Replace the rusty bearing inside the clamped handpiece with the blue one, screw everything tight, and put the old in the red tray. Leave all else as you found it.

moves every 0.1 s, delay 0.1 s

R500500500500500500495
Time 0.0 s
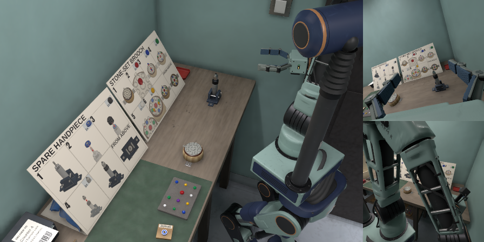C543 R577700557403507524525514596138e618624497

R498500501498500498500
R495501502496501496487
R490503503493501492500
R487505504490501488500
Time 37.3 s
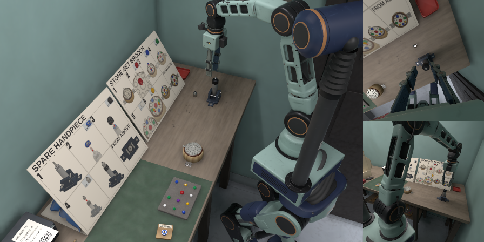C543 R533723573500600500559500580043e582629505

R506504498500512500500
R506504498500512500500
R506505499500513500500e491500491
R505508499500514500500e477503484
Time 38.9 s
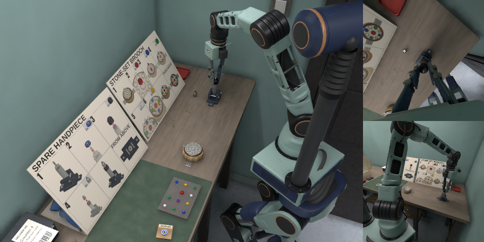C543 R537735572499600500589501546028e565633496

R501500501501474499500
R501500501500460499500
R501500501500451499500
R501500501501445499500
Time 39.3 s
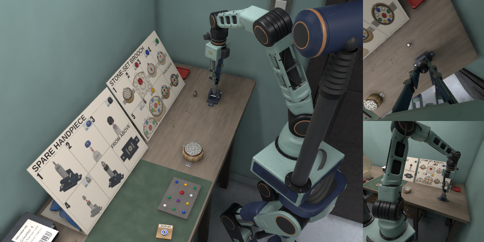C543 R537735572500600499561501580028e568633498

R501500501501445500500
R501500501500445500500
R501500501500445500500
R501500501501445500500
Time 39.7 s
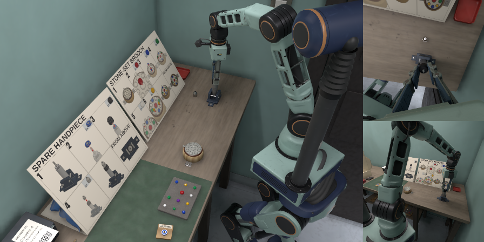C543 R537735572500600499484501599028e572631501

R501500501501445500500
R501500501500445500500
R501500501500445500500
R501500501501445500500
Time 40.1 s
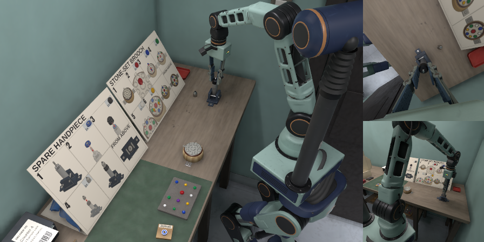C543 R537735572500600499417500555028e576630503

R501500501501446500500
R501500502500446500500
R501500502500445500500
R501500501501445500500
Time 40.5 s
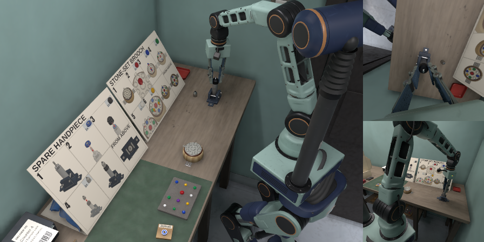C543 R537735572500600499402500478028e579629505

R500500501501445500500
R500500501500445500500
R500500501500445499500e501500502
R500500501501446500500
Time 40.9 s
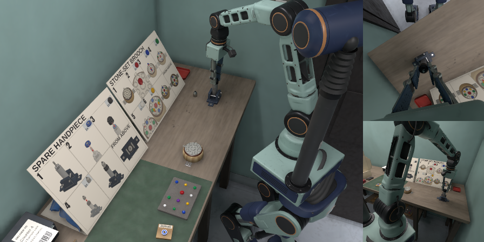C543 R537735572500600500450499413028e582629507

R500500501501446500500
R500500501501446500500
R500500501501445500500
R500500501501445500500
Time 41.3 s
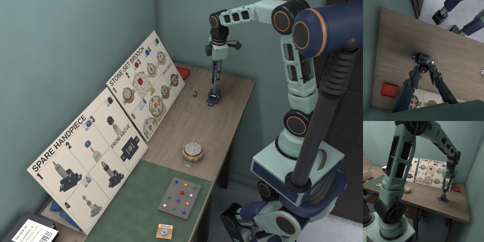C543 R537735572500600499529500404028e583629508

R500500500501446500500
R500500500501446500500
R500500500501445500500
R500500500500445500500
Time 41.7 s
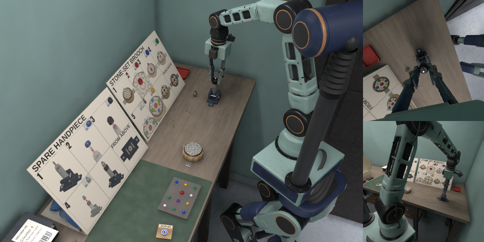C543 R537735572500600500589500455028e585629509

R500500500500446500500
R500500500500446500500
R501500500500448500500
R501500500500463500500e508501506
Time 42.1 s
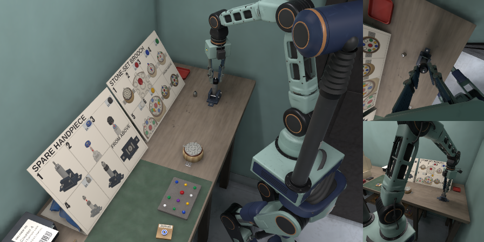C543 R537735573500600500594500535028e587629511

R501501500500479500500e516502513
R501501500500486500500e522503519
R501501500500487500500e524504521
R501500500500491501500e519504516
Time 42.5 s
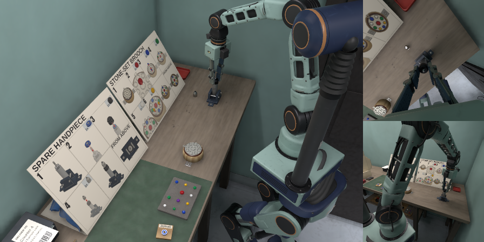C543 R537735573500600500577499564028e593630516

hold
R501500500500499500500
hold
R501500500499500500511
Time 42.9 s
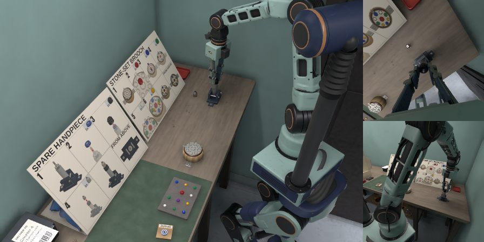C543 R537735573500600500573500569028e598631520

hold
R500500500
hold
hold
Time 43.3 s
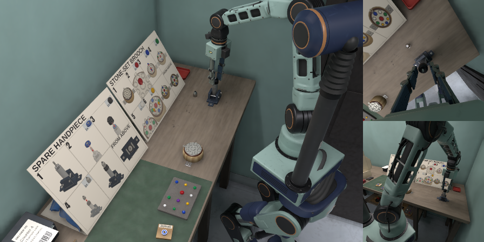C543 R537735573500600500573500568039e598631520

R500500500500508500500
R500500500500520500500
R500500500500534500500
R500500500500547500500
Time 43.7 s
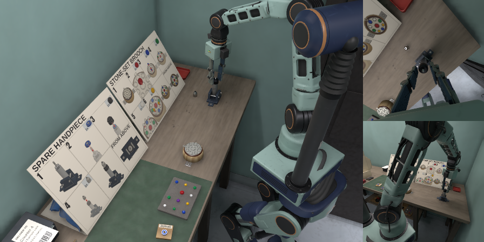C543 R537735573500600500585500552039e598631520

R500500500500553500500
R500500500500555499500
R500500500499556500500
R500500500500556500500
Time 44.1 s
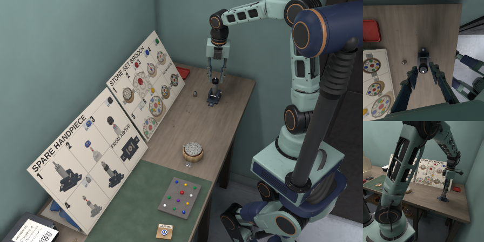C543 R537735573500600500597500476039e595630517

R500500500500555500500
R499500500500556500500
R500500500499555500500
R500500500499556500500
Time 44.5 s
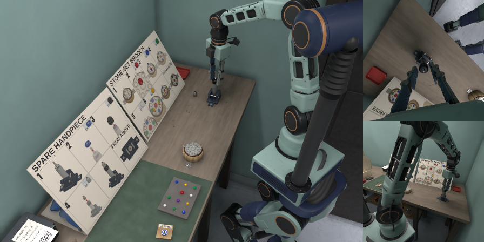C543 R537735573500600500547500412039e592629515

R500500500500556500500
R500500500500555500500
R500500500500554500500
R500500500500555500500
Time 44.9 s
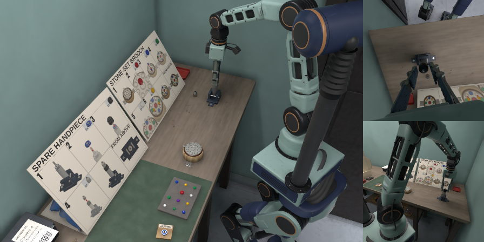C543 R537735572500600500466500406039e590629513

R500500500499555500500
R500500500499555500500
R500500500500555500500
R500500500500555500500
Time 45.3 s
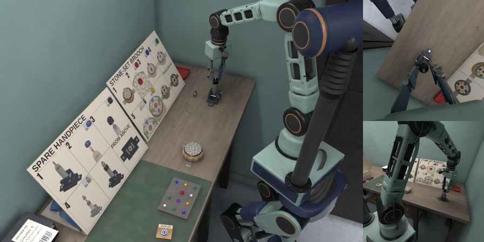C543 R537735573500600500408500462039e588629511

R500500500500556500500
R500500500500556500500
R500500500500556500500
R500500500500555500500
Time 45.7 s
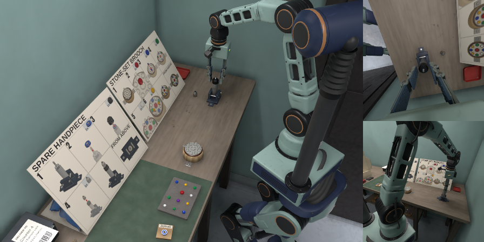C543 R537735572500600500410500543039e586629510

R500500500500555500500e499500499
R500500500500555500500
R501500501500556500500
R500500500500555500500
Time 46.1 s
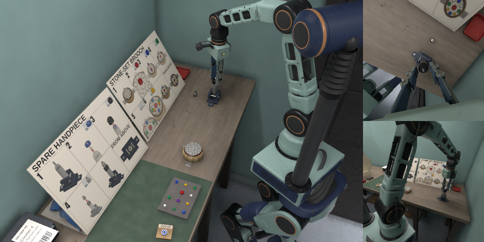C543 R537735573500600500471500596039e585629509

R499500500500555500500
R500500500500555500500
R500500500500549500500
R500500499500538500461
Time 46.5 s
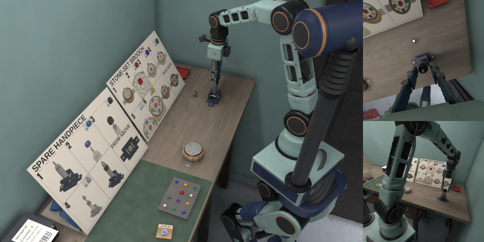C543 R537735573500600500550500586039e583629507

R500500500500524500500
hold
hold
hold
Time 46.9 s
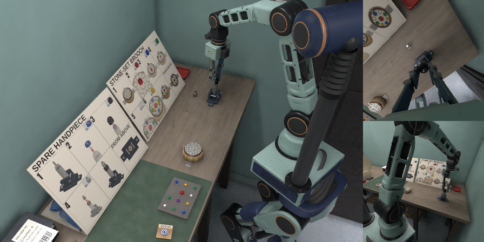C543 R537735572500600500573500568028e582629507

hold
hold
R501500501501493500500
R501500501501481500500
